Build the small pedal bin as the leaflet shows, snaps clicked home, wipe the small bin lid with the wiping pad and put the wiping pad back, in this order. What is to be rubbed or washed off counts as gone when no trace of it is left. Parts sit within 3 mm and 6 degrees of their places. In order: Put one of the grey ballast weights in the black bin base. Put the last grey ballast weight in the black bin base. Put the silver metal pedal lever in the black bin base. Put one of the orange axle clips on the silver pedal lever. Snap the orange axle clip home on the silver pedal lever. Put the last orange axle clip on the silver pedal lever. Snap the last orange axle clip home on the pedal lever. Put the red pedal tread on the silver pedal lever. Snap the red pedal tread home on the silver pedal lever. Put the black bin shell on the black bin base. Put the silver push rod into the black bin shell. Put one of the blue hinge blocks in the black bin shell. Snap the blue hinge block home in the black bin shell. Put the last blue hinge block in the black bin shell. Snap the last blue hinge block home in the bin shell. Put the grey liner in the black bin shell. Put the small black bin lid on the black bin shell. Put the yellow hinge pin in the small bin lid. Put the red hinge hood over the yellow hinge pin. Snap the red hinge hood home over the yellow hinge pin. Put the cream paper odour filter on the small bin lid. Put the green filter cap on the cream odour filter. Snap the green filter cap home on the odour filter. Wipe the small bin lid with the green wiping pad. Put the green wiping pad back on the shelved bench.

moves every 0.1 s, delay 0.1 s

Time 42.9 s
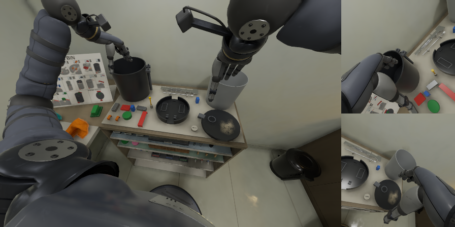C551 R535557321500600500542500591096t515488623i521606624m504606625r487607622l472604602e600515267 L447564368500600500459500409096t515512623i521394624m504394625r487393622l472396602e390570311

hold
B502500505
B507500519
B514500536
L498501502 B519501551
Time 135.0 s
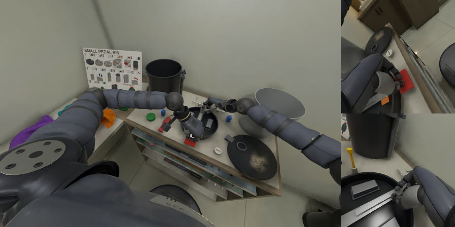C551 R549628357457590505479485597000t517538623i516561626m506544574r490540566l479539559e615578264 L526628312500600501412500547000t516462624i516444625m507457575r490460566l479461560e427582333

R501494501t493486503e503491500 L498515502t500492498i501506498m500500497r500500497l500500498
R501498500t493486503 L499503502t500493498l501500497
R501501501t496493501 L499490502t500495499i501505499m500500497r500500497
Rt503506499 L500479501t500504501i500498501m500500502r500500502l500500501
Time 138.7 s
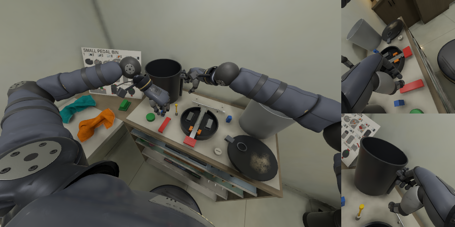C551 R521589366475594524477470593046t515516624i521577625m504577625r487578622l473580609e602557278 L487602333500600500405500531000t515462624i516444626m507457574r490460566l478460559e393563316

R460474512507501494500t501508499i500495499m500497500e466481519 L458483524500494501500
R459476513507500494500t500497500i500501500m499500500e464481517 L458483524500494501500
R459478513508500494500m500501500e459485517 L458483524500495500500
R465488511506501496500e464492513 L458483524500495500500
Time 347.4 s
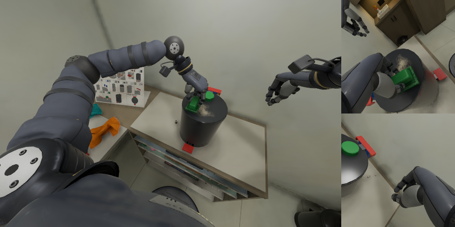C551 R589573321500600500514501599000t515538625i516556625m507544574r490540566l478539559e633550236 L528590336503600499411503545010t514470624i515434625m507455563r490457556l478458551e428554337

L527502487e522496505
L528502486
L527502486
L524502488
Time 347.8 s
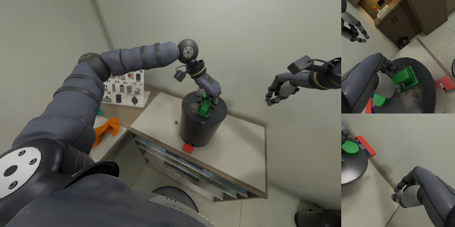C551 R589574321500600499514501599000t515538625i516556625m507544574r490540566l478539559e632550236 L539590330503600499411503545010t514470624i515434625m507455563r490457556l478458551e438553339

L518502491
L501502498
L485502505
L475502509
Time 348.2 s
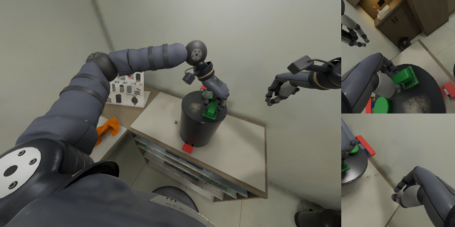C551 R589574321499600499514501599000t515538625i516556625m507544574r490540566l478539559e632550236 L542590328503600499411503545010t513470624i515433625m507455563r490457556l478458551e443553340

L470502512t505469487e473502496
L470502512e472501495
L472502511e473502494
L475502510e478502494
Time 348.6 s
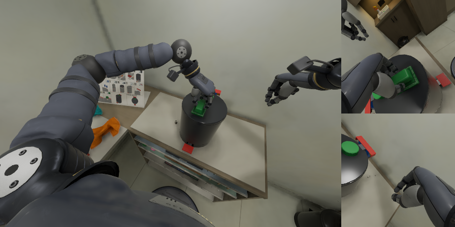C551 R589574321500600500514501599000t515538625i516556625m507544574r490540566l478539559e632550236 L531591333504600499411504545010t514470624i515433625m507455563r490457556l478458551e433554338

L481502508e484501496
L497502500
L513502493
L523502488
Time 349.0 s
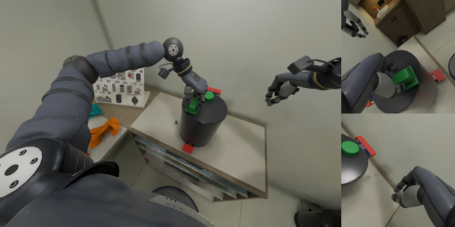C551 R589573321500600499514501599000t515538625i516556625m507544574r490540566l478539559e633550236 L527590334504600499411503545010t514470624i515434625m507455563r490457556l478458551e427554337

L528502486
L529502486
L527502486e523495504
L523502488e520495503
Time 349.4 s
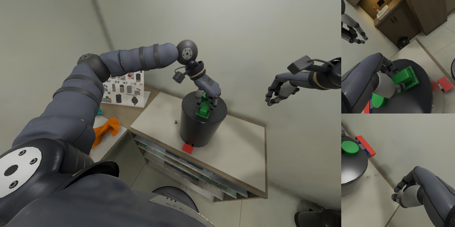C551 R589573321500600500514501599000t515538625i516556625m507544574r490540566l478539559e632550236 L538590329503600499411503545010t514470624i515434625m507455563r490457556l478458551e437553339

L517502491
L502502500
L487502509
L477502514
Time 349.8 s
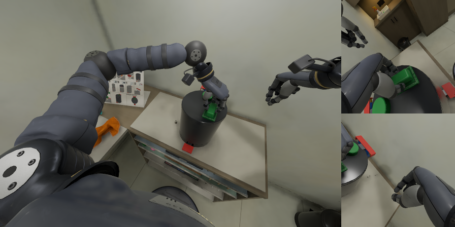C551 R589573321500600500514501599000t515538625i516556625m507544574r490540566l478539559e632550236 L542590327503600499411503545010t514470624i515433625m507455563r490457556l478458551e442551340

L473502516
L473502517
L474502517
L478502515e481500496
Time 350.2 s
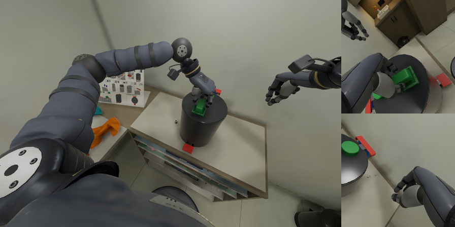C551 R589573321500600500513501599000t515538625i516556625m507544574r490540566l478539559e632550236 L531590333504600499411503545010t514470624i515433625m507455563r490457556l478458551e433553338

L480501513
L479496512
L477490512
L474484513
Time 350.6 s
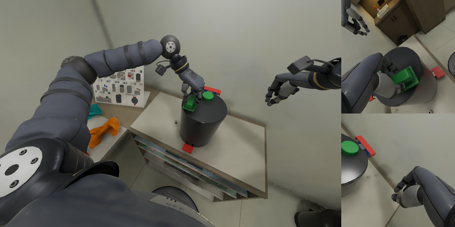C551 R589574321500600499514501599000t515538625i516556625m507544574r490540566l478539559e632550236 L522589339503600499411503545010t514470624i515434625m507455563r490457556l478458551e425554336

L470482515
L466483517
L465485518e479494490
L470489515e483493491
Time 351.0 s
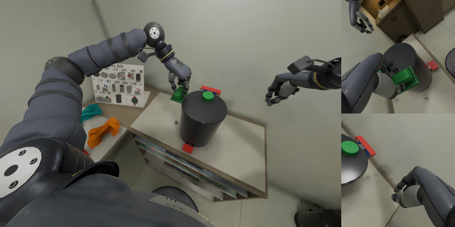C551 R589574321500600500514501599000t515538625i516556625m507544574r490540566l478539559e632550236 L508582346503600499411503545010t514470624i515434625m507455563r490457556l478458551e416553333

L477493511
L488496506
L497498502
hold
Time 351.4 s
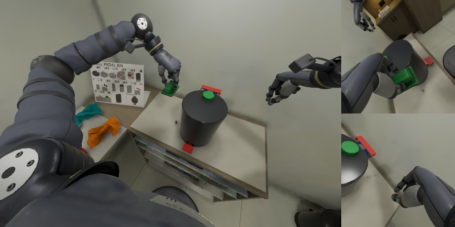C551 R589573321500600499514501599000t515538625i516556625m507544574r490540566l478539559e632550236 L500578350503600499411504545010t514470624i515434625m507455563r490457556l478458551e411550330

hold
L490510504500499500500
L478520508500498500500
L468527510500497500500
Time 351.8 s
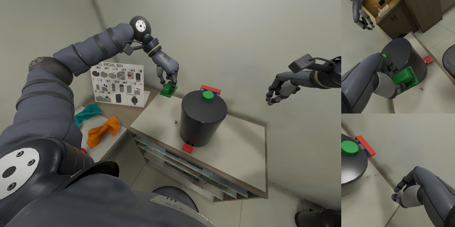C551 R589573321500600499514501599000t515538625i516556625m507544574r490540566l478539559e632550236 L497582352503600499411503545010t514470624i515434625m507455563r490457556l478458551e409551329

L464531511500496500500
L463533512500496500500
L463533512501497500500
L463533513501496500500e481504483
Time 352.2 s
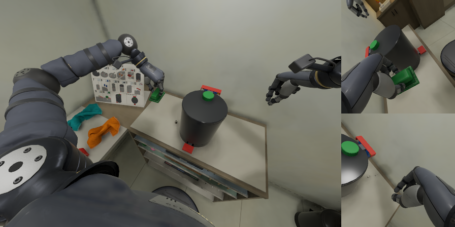C551 R589573321500600499513501599000t515538625i516556625m507544574r490540566l478539559e632550236 L481596357503600499408503539010t514470624i515434625m507455563r490457556l478458551e400556322

L463533513500496500500e484501485
L463533512500496500500
L462534512500496501500
L462533513500496501500
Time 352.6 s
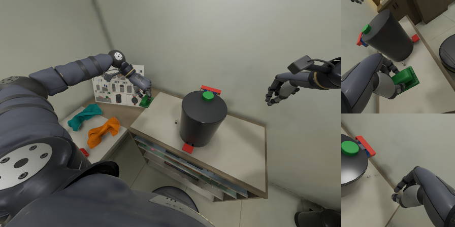C551 R589573321500600499514501599000t515538625i516556625m507544574r490540566l478539559e632550236 L465611363504600500406503534010t514470624i515434625m507455563r490457556l478458551e392558315

L463533513500497500500
L464533512500497500500
L463533512501496500500
L463533513501496500500
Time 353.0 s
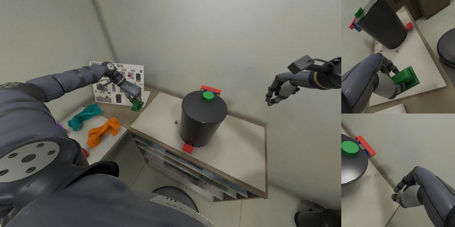C551 R589573321500600499514501599000t515538625i516556625m507544574r490540566l478539559e632550236 L448626368504600500404503529010t514470624i515434625m507455563r490457556l478458551e389561312

L463533513500496501500
L464533512500496501500
L466533511500497500500
L476531508501498500500
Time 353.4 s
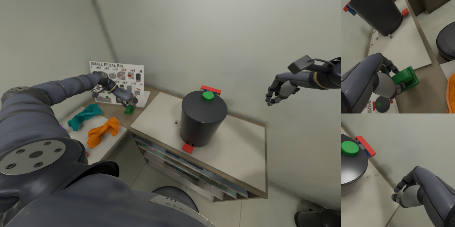C551 R589573321500600500514501599000t515538625i516556625m507544574r490540566l478539559e632550236 L431641374503600500403503523010t514470624i515434625m507455563r490457556l478458551e390565312

L488526504
L496515501500499501500e506504506
hold
hold
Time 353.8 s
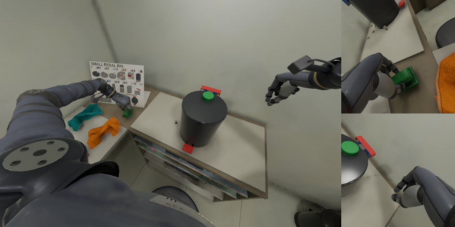C551 R589574321500600499513501599000t515538625i516556625m507544574r490540566l478539559e632550236 L426651376503600500402503521010t514470624i515434625m507455563r490457556l478458551e393570314

hold
L500504500
L500508500
L500509499499500499500
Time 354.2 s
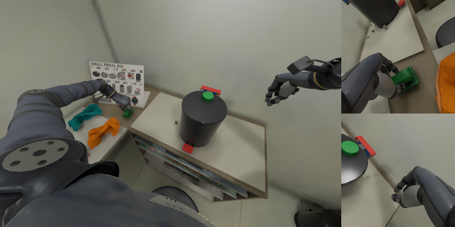C551 R589574321500600499514501599000t515538625i516556625m507544574r490540566l478539559e632550236 L426652376503600500402503521010t514470624i515434625m507455563r490457556l478458551e394570315

L500507499
L500504500499500500500
hold
hold
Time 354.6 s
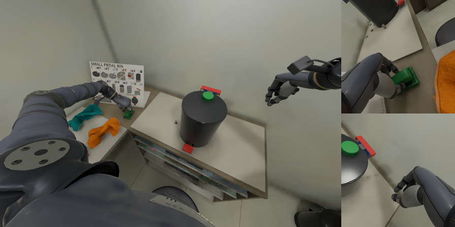C551 R589574321500600499514501599000t515538625i516556625m507544574r490540566l478539559e632550236 L426654376503600499402504521010t514470624i515434625m507455563r490457556l478458551e395572316

Lt504476492i505527490
Lt501492498i501509498
Lt500501500i500499500
Lt499502500i498498500
Lt500503500i500497500
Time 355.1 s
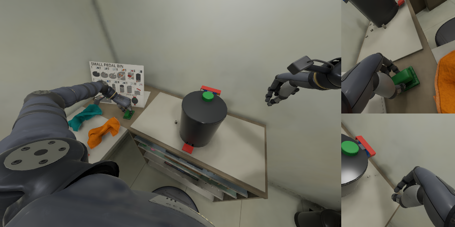C551 R589574321500600499514501599000t515538625i516556625m507544574r490540566l478539559e632550236 L426654376503600499402504521012t515471624i515433625m507455563r490457556l478458551e395572316

Lt500504500i500497500
Lt500511500i500491500m500501505r500501502l500501503
Lt500509500i500494500m500502507r500502506
L500500499m500502508r500501504l501502506
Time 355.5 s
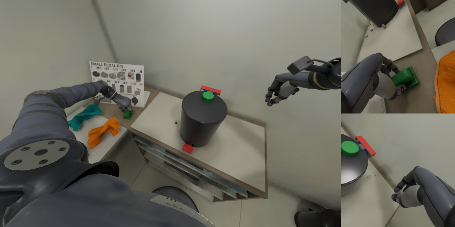C551 R589574321500600499514501599000t515538625i516556625m507544574r490540566l478539559e632550236 L426655376503600499402504521019t514476624i515428626m507455564r490457556l478459551e395572316

Lm500500506r500501503l500501503
Lt501500500m500499504r500500502
Ll500500502
L500498500m500500502r500500502
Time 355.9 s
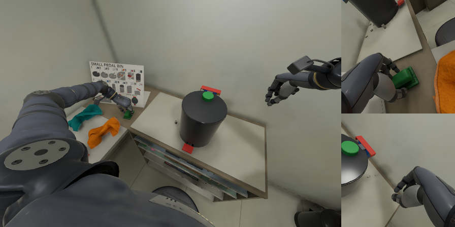C551 R589574321500600499514501599000t515538625i516556625m507544574r490540566l478539559e632550236 L426655375503600499402504521027t514482624i515424626m507457573r490459561l478460556e395572316

L500486500r500500502
L500473499r500500502l500500502
L498464496r500500502
L496458491
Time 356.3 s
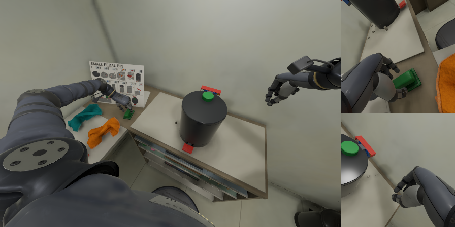C551 R589574321500600499514501599000t515538625i516556625m507544574r490540566l478539559e632550235 L426647375503600499402504521027t515482624i515424626m507457574r490459564l478461558e391567313

L493454486r500501501l501500501
L491454482r500501501
L492460484
L494470488
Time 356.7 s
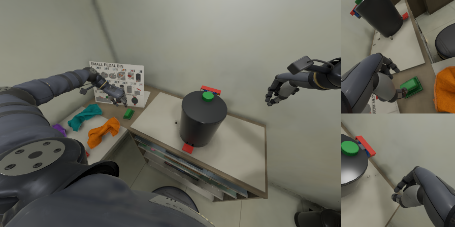C551 R589574321500600499514501599000t515538625i516556625m507544574r490540566l478539559e632550236 L423629370503600499402503521027t515482624i515424626m507457574r490460566l479461559e384560306

L497484494
hold
hold
hold
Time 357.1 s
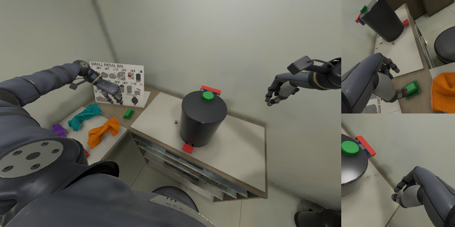C551 R589574321500600499514501599000t515538625i516556625m507544574r490540566l478539559e632550236 L422621367503600499402503521027t515482624i515424626m507457574r490460566l479461560e381557301

hold
hold
hold
hold
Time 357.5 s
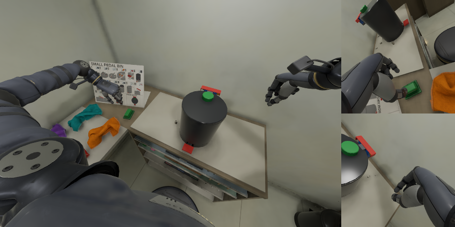C551 R589574321500600499514501599000t515538625i516556625m507544574r490540566l478539559e632550236 L422621367503600499402504521027t515482624i515424626m507457574r490460566l479461560e381558302

hold
hold
hold
hold
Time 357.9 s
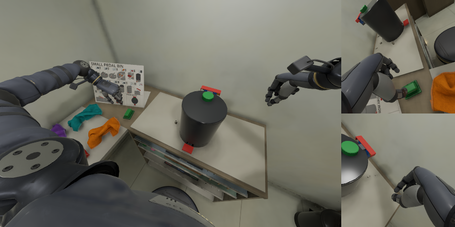C551 R589574321500600499514501599000t515538625i516556625m507544574r490540566l478539559e632550236 L422621367503600499402504521027t515482624i515424626m507457574r490460566l479461560e381558301

hold
hold
hold
hold
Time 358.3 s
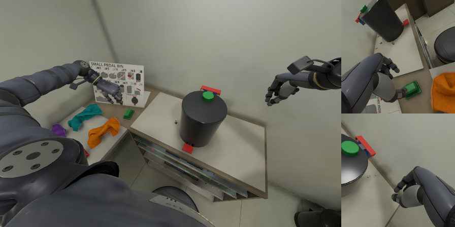C551 R589574321500600499514501599000t515538625i516556625m507544574r490540566l478539559e632550236 L422621367503600499402504521027t515482624i515424626m507457574r490460566l479461560e381558302

done
